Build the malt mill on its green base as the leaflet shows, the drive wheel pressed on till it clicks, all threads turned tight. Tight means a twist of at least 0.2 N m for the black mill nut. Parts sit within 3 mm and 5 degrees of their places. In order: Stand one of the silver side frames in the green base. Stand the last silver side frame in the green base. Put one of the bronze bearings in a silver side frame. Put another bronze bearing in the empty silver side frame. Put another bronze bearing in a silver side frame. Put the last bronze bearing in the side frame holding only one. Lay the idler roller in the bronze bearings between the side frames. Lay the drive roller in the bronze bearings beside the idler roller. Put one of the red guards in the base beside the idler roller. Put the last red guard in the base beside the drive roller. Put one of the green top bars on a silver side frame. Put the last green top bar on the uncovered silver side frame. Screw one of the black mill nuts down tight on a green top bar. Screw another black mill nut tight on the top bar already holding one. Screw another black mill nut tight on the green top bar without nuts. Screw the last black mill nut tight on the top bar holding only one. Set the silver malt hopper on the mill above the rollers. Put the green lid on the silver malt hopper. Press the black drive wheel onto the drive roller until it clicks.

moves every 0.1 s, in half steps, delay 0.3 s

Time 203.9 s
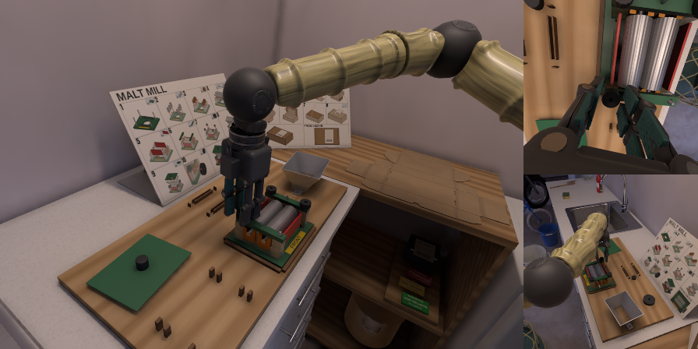C530 R499587364500600500581500442031e605507417

R502500501500394500500
R500500500500392500500e501522508
R498500499500392500500
R500500497500392500500e498522506
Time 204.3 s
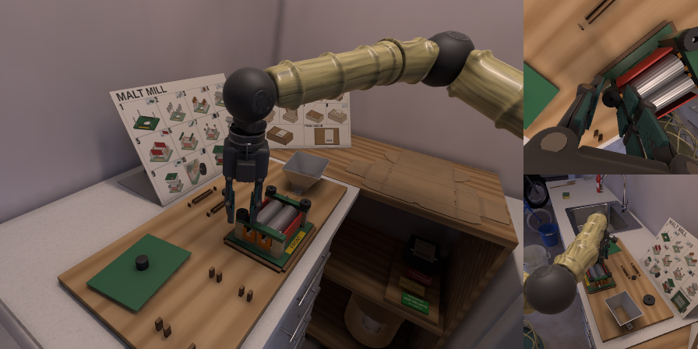C530 R499587364500600500599500517031e605513419

R500500500500396500500e498524506
R500500500498398499500
R500500500498398499500e501518506
R500498497500398500500e499518504
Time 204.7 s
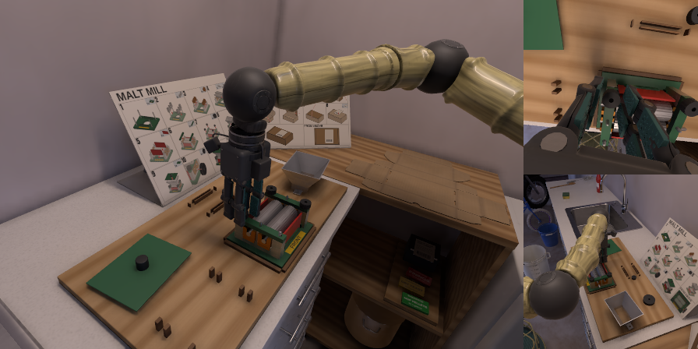C530 R499587364500600500556500583031e604517421

R501500498500424500500
R500500500500464500500
hold
hold
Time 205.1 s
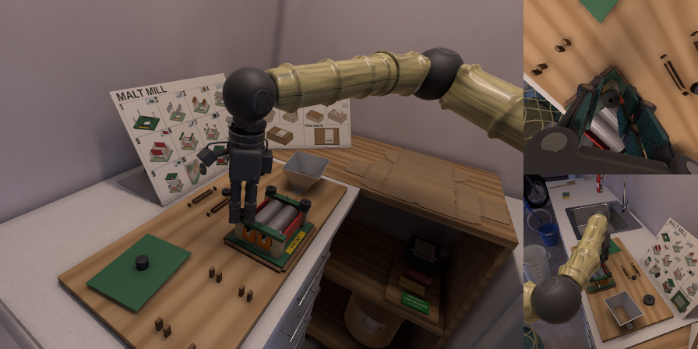C530 R499587364501600500494500600031e604521422

R500500497500508500468
R501500498500542500500e500498500
R501500498500580500500
R498500499500600500500e502484497
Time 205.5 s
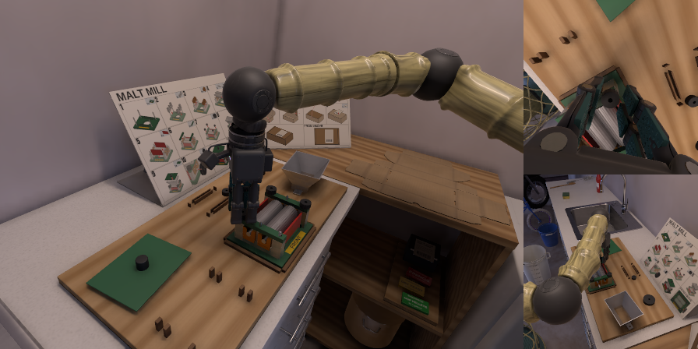C530 R499587364501600500479500598031e604521422

R498500499500604500500e501486496
R498500499500604500500e499484494
R498500499501606498500e499482494
R498500499501606498500
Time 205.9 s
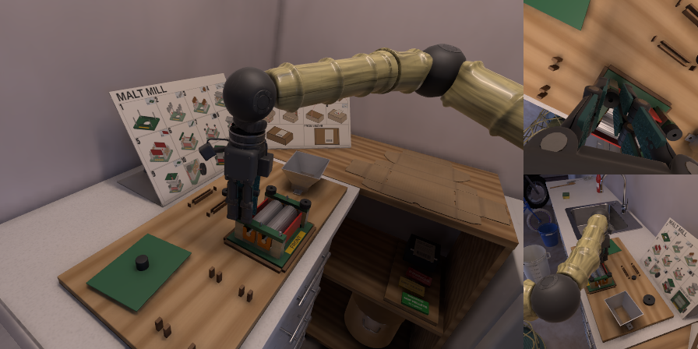C530 R499587364500600500536500593019e604519421

R498500499503608500500e501478493
R498500499503606500500
R498500499501606498500e499478492
R498498499500608500500e499478492
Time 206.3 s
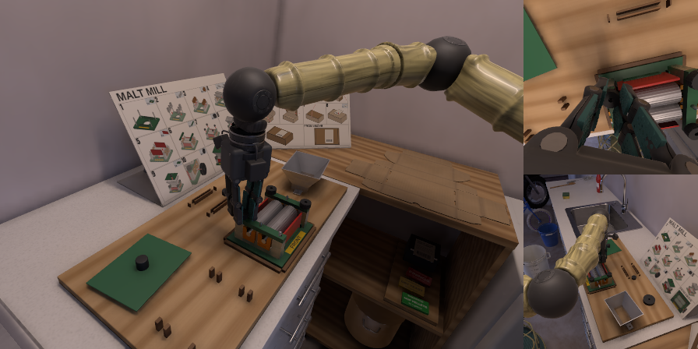C530 R499587364500600500591500541019e605515420

R498498499501608498500e499478492
R498498499501606498500
R498498499500608500500e499472489
R498498499500608500500e499474489
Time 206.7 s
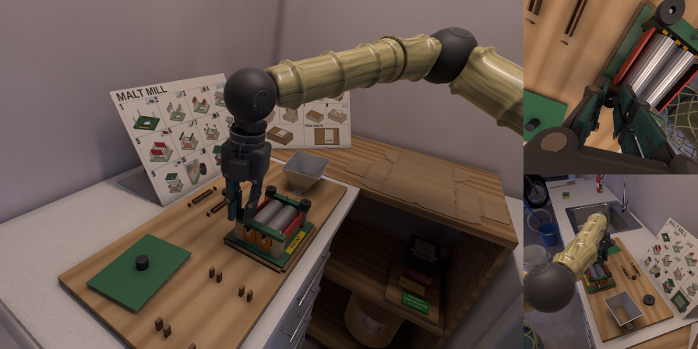C530 R499587364500600500593500463019e605511419

R498498499500608500500e497474488
R498498499500608500500
R498498499500606500500e497470485
R498498499500606500500e497472485
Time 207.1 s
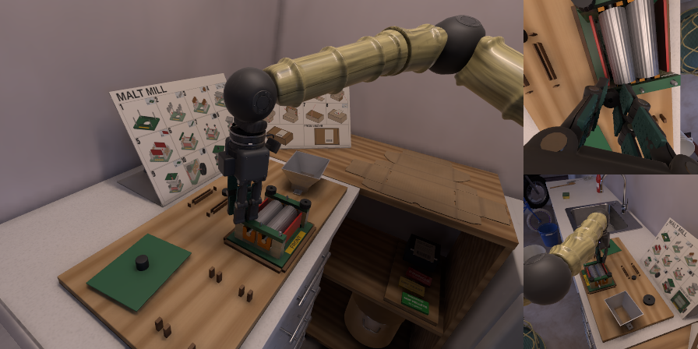C530 R499587364500600500539500408019e605505417

R498498499500608500500e496470482
R498498499500608500500e496466479
R498498499500608500500e496466479
R498498499500608500500e494466478
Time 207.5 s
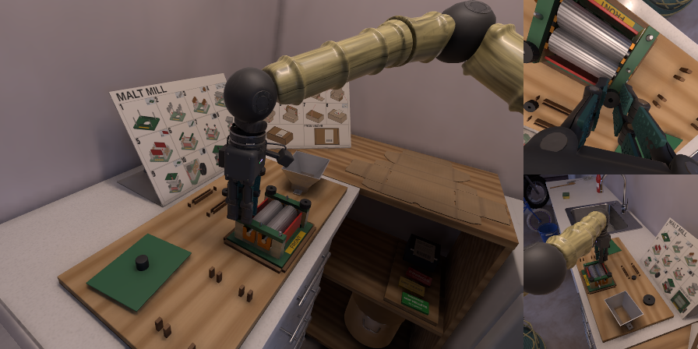C530 R499587364500600500462500408019e605499414

R498498499500608500500
R498498499500606500500e494462472
R498498499500608500500e494464472
R498498499500610500500e493460467
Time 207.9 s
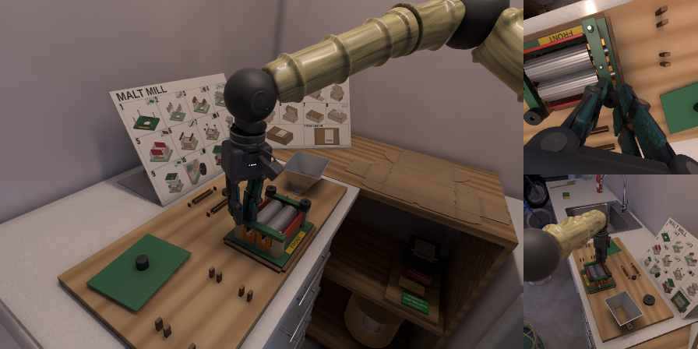C530 R499587364500600500407500463019e604492409

R498498499500612500500e491456463
R497498498501612498500
R498498499501584498500
R498498499500540500500
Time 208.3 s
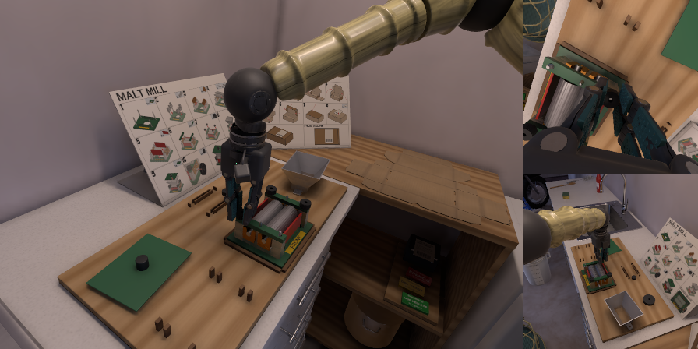C530 R499587364500600500409500542019e603483403

hold
hold
R498498499500452500512
R498498499500406500500e505536532
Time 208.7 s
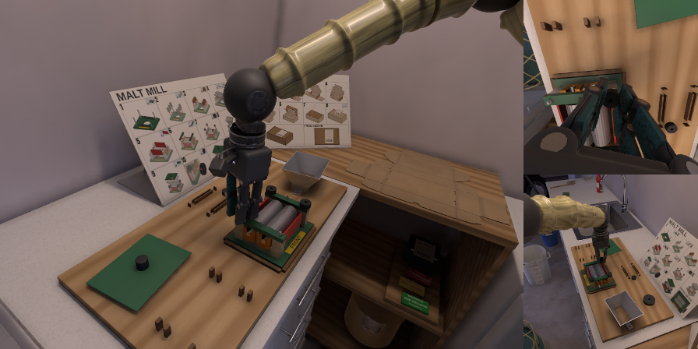C530 R499587364500600500440500580019e602475396

R498498499500388500500e508546542
R500502500500386500500
R500500500500386500500e506546538
R500500497500388500500
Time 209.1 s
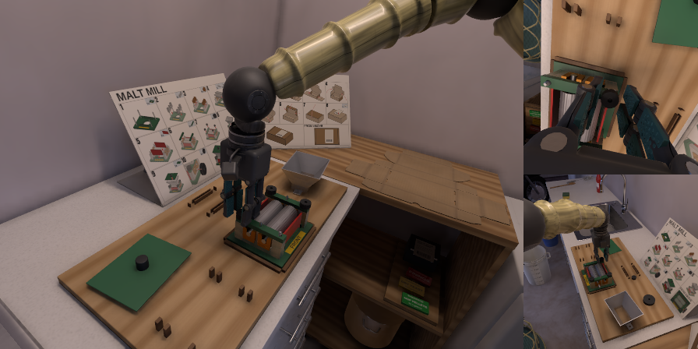C530 R499587364500600500417500556032e602478399

R501500498498388499500e504544531
R500500500498392499500e503542528
R500502500500392500500e503540525
R500500500500392500500e502534520
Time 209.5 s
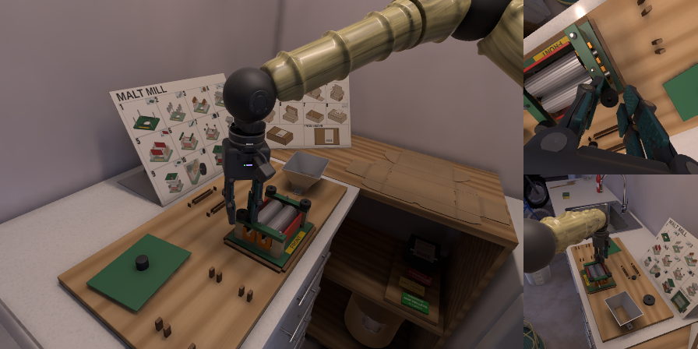C530 R499587364500600500406500466031e604488406

R501500498500392500500e502534520
R501500498500394500500e501534518
R500500500500394500500
R498500499500392500500e499534514
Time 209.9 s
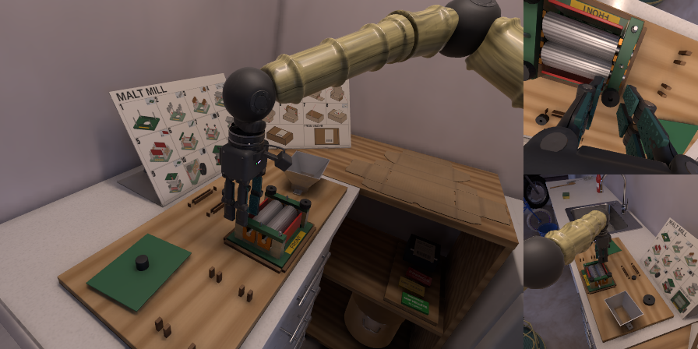C530 R499587364501600500460500409031e604496412

R498498499500392500500
R500502500500394500500e500530513
R500500500500394500500
R501502498500394500500e501526511
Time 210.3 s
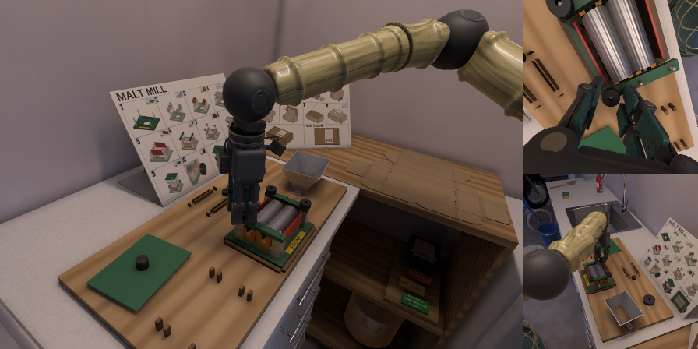C530 R499587364501600500537500407031e604503415

R501498498500392500500e501528511
R501500498500392500500
R498500499500392500500e498526509
R500500500500392500500
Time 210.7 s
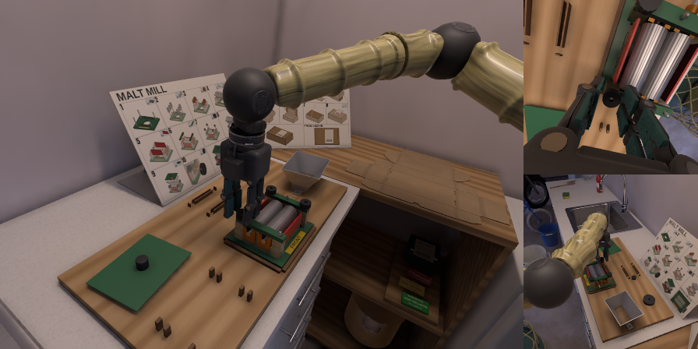C530 R499587364500600500592500461031e605508418

R500500500498394499500e499522507
R500500500500394500500e498524506
R500500497500392500500
R500500497500394500500e498522506
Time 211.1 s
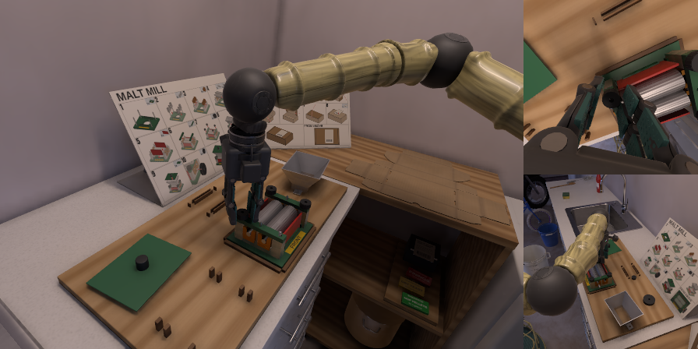C530 R499587364500600500596500530031e605514420

R500498497500402500500
R502502501500436500500
R500500500
R500498497500496500500
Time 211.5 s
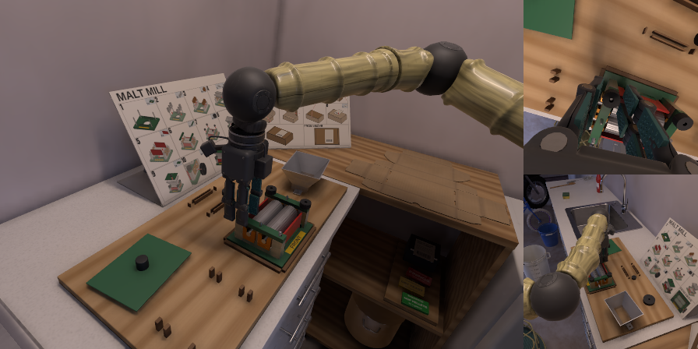C530 R499587364500600500538500593031e604518421

hold
R500500500500506500468
R500500500500538500500e500500500
R500500500500578500500
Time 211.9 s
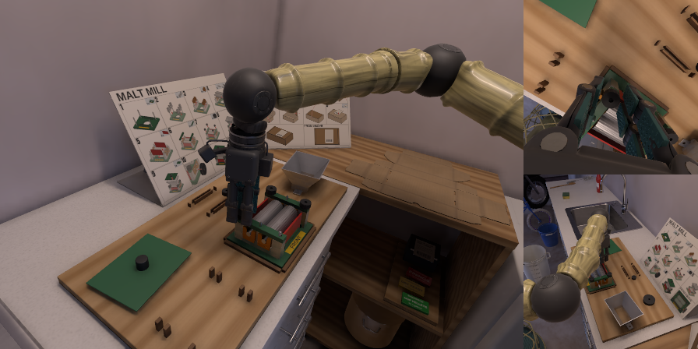C530 R499587364500600500519500598031e604519421

R498498499500598500500e499484494
R498498499500602500500
R498498499500604500500e499482494
R498498499500606500500
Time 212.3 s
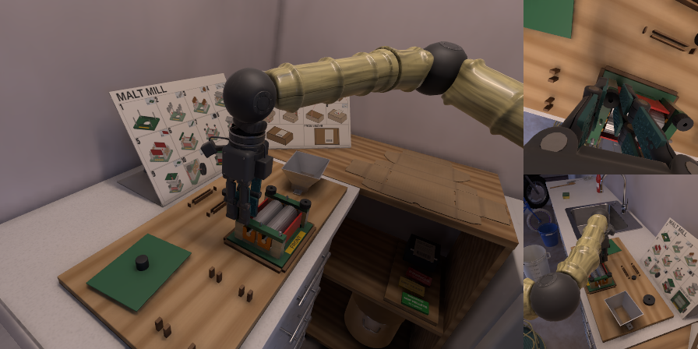C530 R499587364500600500554500584019e604518421

R498498499500608500500e501478493
R498498499501608498500e499480492
R498498499501606498500
R498498499500606500500e499478492
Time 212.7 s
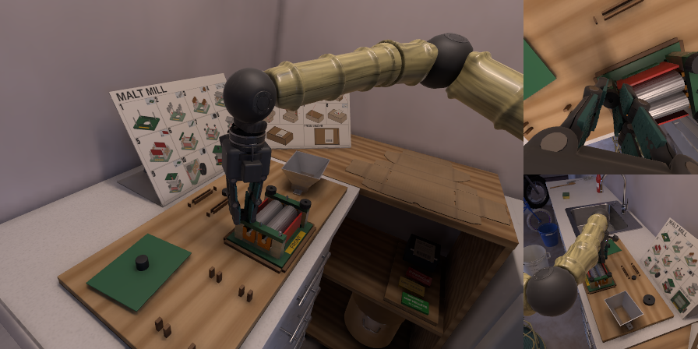C530 R499587364500600500597500522019e605514420

R498498499500608500500
R498498499500608500500e499474489
R498498499501608498500e497474488
R497498498501606498500e497474488
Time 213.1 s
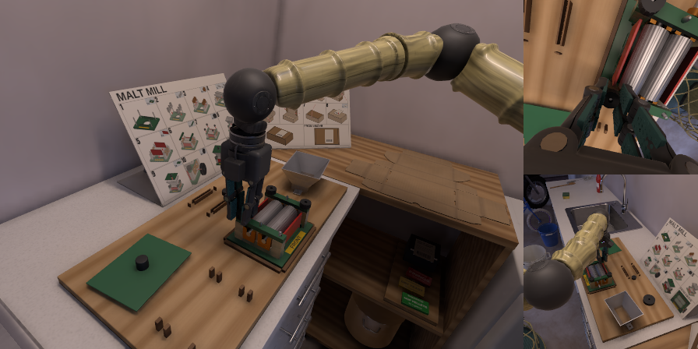C530 R499587364500600500584499446019e605509418

R497498498502606501500
R498498499502608501500e500468484
R498498499502608501500
R498498499502608501500e496468482
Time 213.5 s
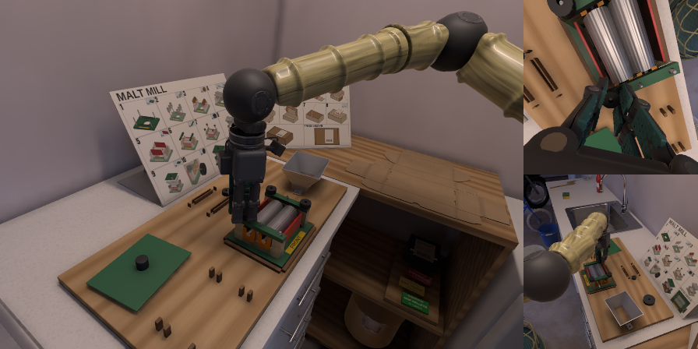C530 R499587364501600500521500402019e605504416

R498498499501608498500
R498498499501608498500e494466478
R498498499503608500500
R498498499503608500500e495462473
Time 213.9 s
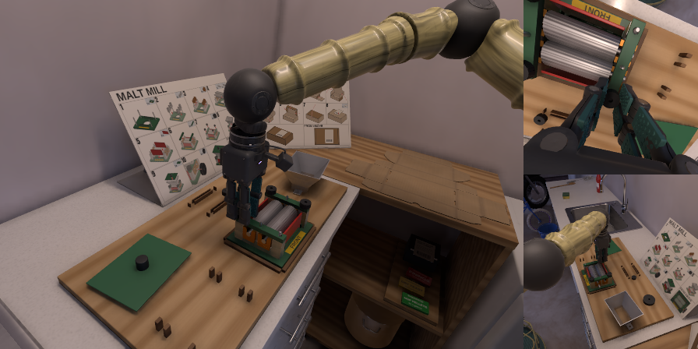C530 R499587364500600500444500417019e605497412

R498498499501608498500
R498498499500608500500e493460469
R498498499501610498500e493458467
R498498499501612498500e491458463
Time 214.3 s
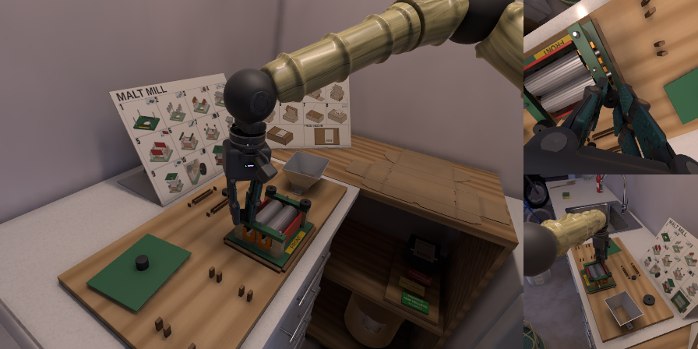C530 R499587364500600500402500482019e604489407

R498498499501612498500
R498498499500584500500
R498498499500540500500e493470469
hold
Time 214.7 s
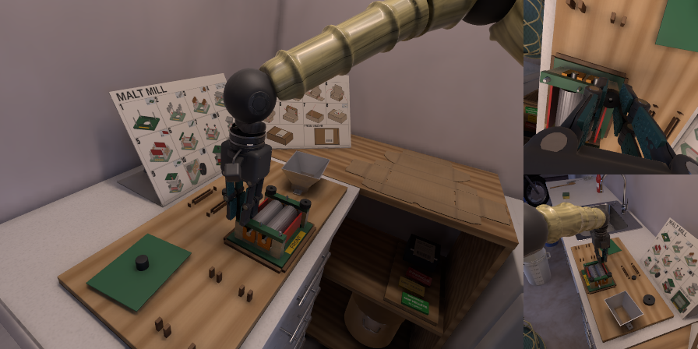C530 R499587364500600500420501560019e603480401

hold
R498498499500490500512
R498498499500452500500e504520521
R498498499500410500500e506540538
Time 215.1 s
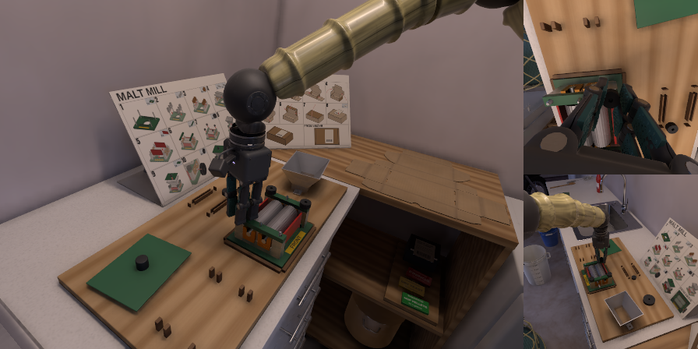C530 R499587364500600500440501580019e602474394

R500502500501390498500e507548543
R502500501500388500500
R500500500500388500500e509544537
R500500497500388500500e506546535
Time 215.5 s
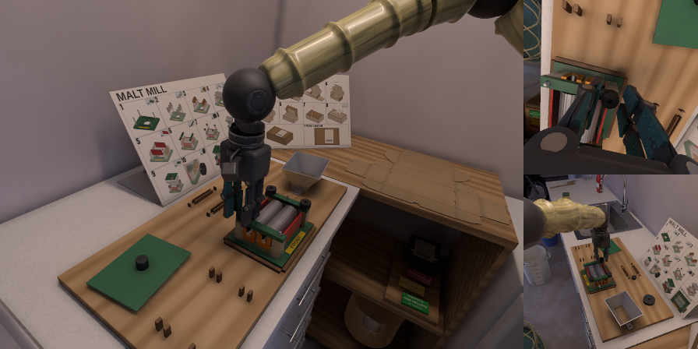C530 R499587364501600500411501546031e602478398

R500500500500390500500e504544531
R500500500500392500500
R501500498500392500500e503538525
R500498497500392500500
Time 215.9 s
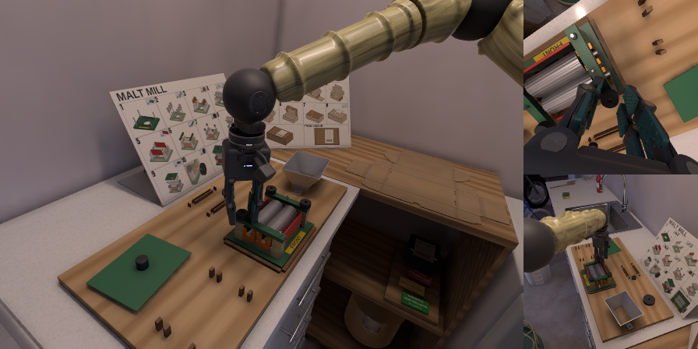C530 R499587364501600500406501466031e603487406

R500502500498392499500e501538521
R500502500498394499500e502536520
R500500500500394500500e499536517
R500498497500394500500
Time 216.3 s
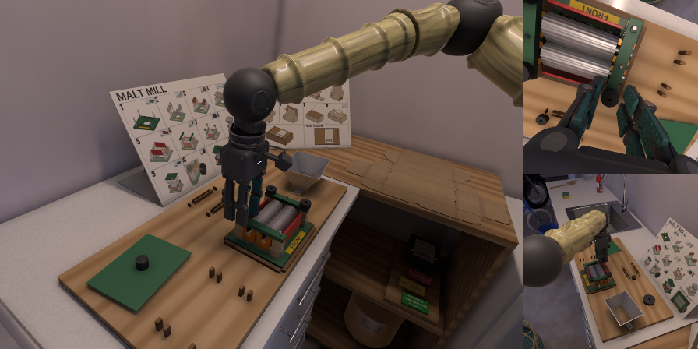C530 R499587364500600500459500409031e604495411

R500500500500392500500e500528513
R500502500500392500500e502530514
R500500500500392500500e502530514
R501500498500394500500
